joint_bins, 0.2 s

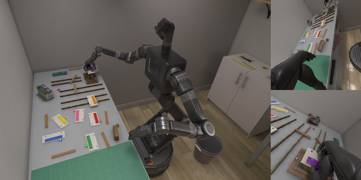R joints 7 52 21 84 67 -75 -12, 431 -538 917, 0 21 -98, 100 -3 0, 33, tips 15 14 112, 16 80 113, 6 44 65, -10 42 58, -21 41 52. L joints -11 56 27 118 87 -86 -35, 327 380 965, 0 0 -100, -65 76 0, 96, tips 15 12 123, 21 -106 124, 4 -106 125, -13 -107 122, -28 -104 102. Torso joints 335. Base. Camera 661 931 1811, -35 -71 -61, -92 40 6

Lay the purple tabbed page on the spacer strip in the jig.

129 127 127 126 128 129 127 49 128 128 128 128 128 128 128 128 128 128 128 128 128 128 128 128 128 128 128 128 128 128 255 128 128 128 128 128 128 128 128 128 128 128 128 128 128 128 128 128 128 128
